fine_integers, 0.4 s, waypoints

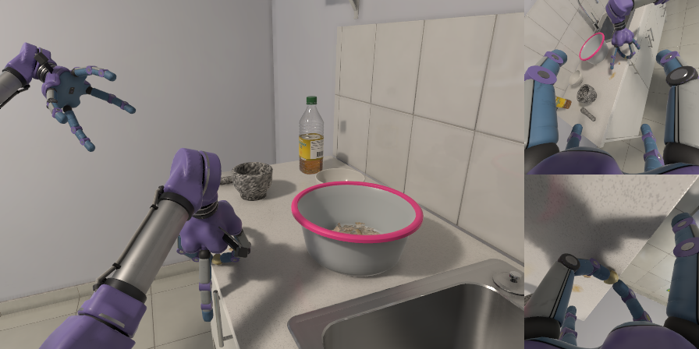R 638 -400 918, 34 14 -93, -37 93 0, 15, tips 0 -18 162, 130 0 169, 0 17 162, -129 0 170. L 738 1 1215, -4 -87 -50, -100 -1 10, 195, tips 0 110 179, 110 0 179, 0 -110 179, -110 0 179. Camera 85 -793 1386, 84 41 -37, 42 -90 -4
63782,-39959,91780,-5204,27175,1041,1492,0,-1787,16203,12982,-8,16944,18,1666,16152,-12927,6,16964,73800,98,121451,16138,-15078,8342,19540,0,10978,17881,10986,0,17877,2,-10986,17877,-10986,-1,17877

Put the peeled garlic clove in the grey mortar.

66877,-37629,97582,-3428,27044,927,1132,0,-1655,16102,13004,-8,16926,19,1500,16060,-12972,6,16937,73799,109,121449,16144,-15077,8340,19540,0,10979,17881,10987,0,17877,2,-10987,17877,-10986,-1,17877
